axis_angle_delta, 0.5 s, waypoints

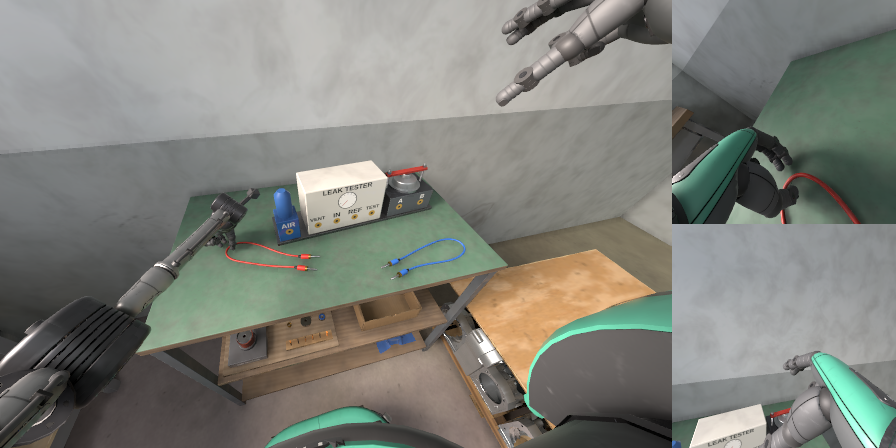R 368 -314 1344, 65 34 -67, 73 -53 43, 96, tips 15 -12 123, 24 105 124, 6 106 125, -10 40 66, -21 39 60. L 649 181 841, 0 0 -100, -64 -77 0, 27, tips 15 -26 125, 24 -68 125, 7 -68 126, -10 -40 66, -22 -39 59. Base. Camera 105 -23 1383, 70 -20 -69, -26 -96 1

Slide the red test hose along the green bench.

right position: 0.0 0.0 0.0; thumb: 0.0 0.0 0.0; index: 0.0 0.0 0.0; middle: -0.1 0.0 0.0; ring: 0.0 0.0 0.0; little: 0.0 0.0 0.0
left position: -0.1 -0.1 -1.4; rotation: -0.19 -0.98 -0.07 0.2; gripper: 2.7; thumb: 0.1 0.0 0.0; index: 0.0 0.0 0.0; middle: 0.0 -0.1 0.0; little: 0.0 0.0 0.0
